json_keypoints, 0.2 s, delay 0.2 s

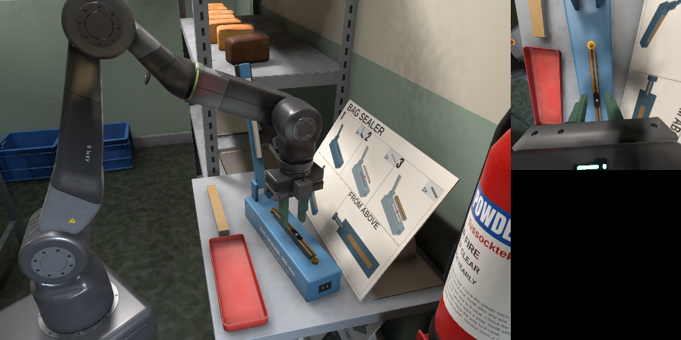R 437 -295 107, 0 0 -100, 91 -41 0, 32. Camera -104 -678 609, 64 58 -50, 67 -75 -1
{"arm": {"points": [436.9, -294.3, 226.9, 413.1, -283.8, 106.9, 460.6, -305.3, 106.9]}}

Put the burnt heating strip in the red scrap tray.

{"arm": {"points": [437.7, -293.7, 205.0, 413.7, -283.4, 85.1, 461.3, -304.5, 85.0]}}
